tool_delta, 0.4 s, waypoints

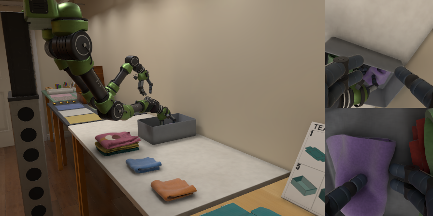R 40 499 1671, 37 92 12, -82 38 -43, 29, tips 0 -24 146, 12 22 147, -12 22 147. L -111 278 1819, 19 98 -6, 65 -8 75, 41, tips 0 30 146, 12 -28 147, -12 -29 147. Base. Camera 538, -1 21 98, 100 3 0

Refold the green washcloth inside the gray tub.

R503498459491500499506t500497500i500504500m500504500 L500500500500500500501t500500500i500501500m500500500 B500500500
